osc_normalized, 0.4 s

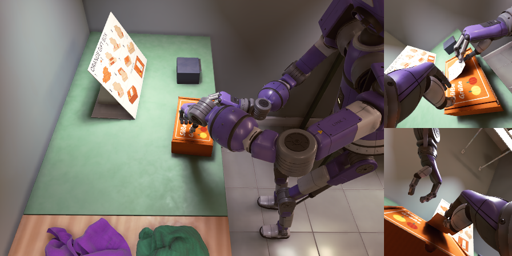R 523 -15 927, 85 0 -53, 53 0 85, 0, tips 15 40 123, 21 51 125, 4 52 124, -12 47 121. L 576 94 942, 11 0 -99, -31 95 -3, 26, tips 15 -27 124, 21 -67 125, 4 -68 126, -13 -68 122. Base. Camera 565 798 1773, 0 -64 -77, -100 -8 6

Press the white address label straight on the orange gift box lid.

[0.000, -0.001, -0.008, 0.000, 0.000, -0.021, 1.00, 0.013, 0.091, -0.048, -0.002, -0.052, -0.027, 0.004, -0.035, -0.026, 0.004, -0.014, -0.012, 0.050, -0.197, -0.046, 0.007, 0.002, 0.000, 0.46, 0.000, 0.000, 0.000, 0.000, 0.000, 0.000, 0.000, 0.000, 0.000, 0.000, 0.000, 0.000, 0.000, 0.000, 0.000]
